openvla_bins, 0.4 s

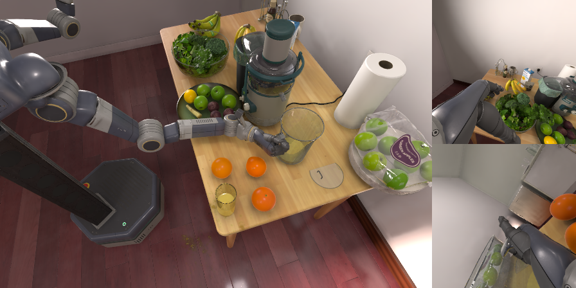R 266 -15 796, 98 -17 -14, 7 86 -51, 0, tips 65 96 79, 22 43 62, 5 46 59, -12 43 56, -29 46 54. L -305 -624 908, 55 76 36, -68 65 -34, 96, tips 15 12 123, 21 -106 124, 4 -106 125, -13 -107 122, -28 -104 102. Camera 824, -4 -53 -85

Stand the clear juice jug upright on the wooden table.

129 128 129 128 128 128 0 128 128 128 128 147 160 128 146 167 128 144 166 127 137 153 128 128 128 128 128 128 255 128 128 128 128 128 128 128 128 128 128 128 128 128 128 128
